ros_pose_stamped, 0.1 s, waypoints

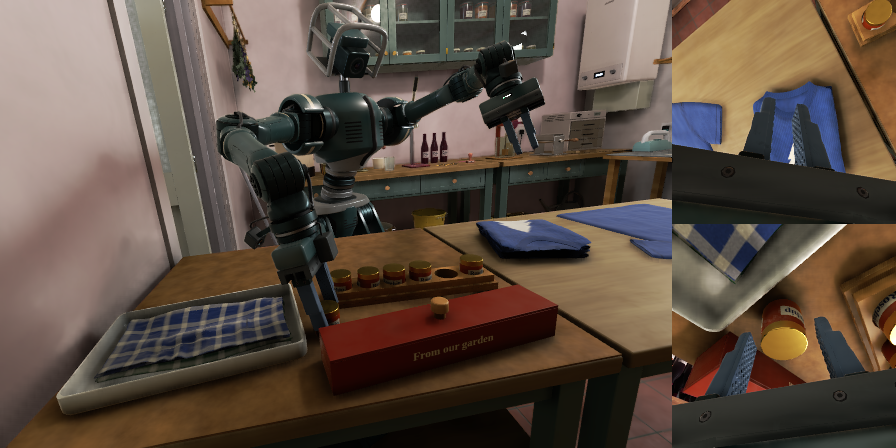R 542 -528 860, 19 14 -97, -61 79 0, 57. L 631 -48 1066, 43 -19 -88, -88 -29 -36, 18. Base. Camera 888 -768 1105, -76 60 -26, 64 77 -8
right_pose: {position: {x: 0.5420, y: -0.5283, z: 0.8600}, orientation: {x: -0.321, y: 0.939, z: 0.037, w: 0.114}}
right_gripper: {position: 0.0572}
left_pose: {position: {x: 0.6313, y: -0.0483, z: 1.0658}, orientation: {x: -0.770, y: 0.591, z: -0.235, w: 0.056}}
left_gripper: {position: 0.0183}
base: {forward: 0.0000, left: 0.0000, turn_left: 0.000}

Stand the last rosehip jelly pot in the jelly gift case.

right_pose: {position: {x: 0.5419, y: -0.5284, z: 0.8600}, orientation: {x: -0.327, y: 0.938, z: 0.034, w: 0.110}}
right_gripper: {position: 0.0066}
left_pose: {position: {x: 0.6314, y: -0.0482, z: 1.0650}, orientation: {x: -0.771, y: 0.588, z: -0.236, w: 0.060}}
base: {forward: 0.0000, left: 0.0002, turn_left: -0.001}
